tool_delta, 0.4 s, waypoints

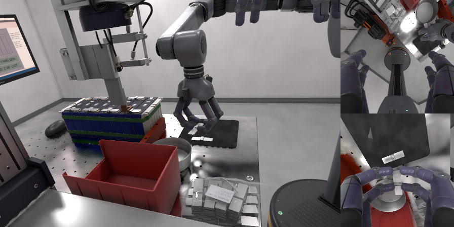R 49 343 596, 0 100 0, 79 0 -62, 13, tips 22 -17 155, 22 15 155, -22 18 155, -22 -16 156. L 214 23 441, 0 100 0, -43 0 90, 151, tips 22 88 176, 22 -88 176, -22 -88 176, -22 88 176. Camera 415, -6 42 91, 99 13 0

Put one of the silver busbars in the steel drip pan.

R425475500501501501487t500502499i500496498m500493497r500508496 L501500500
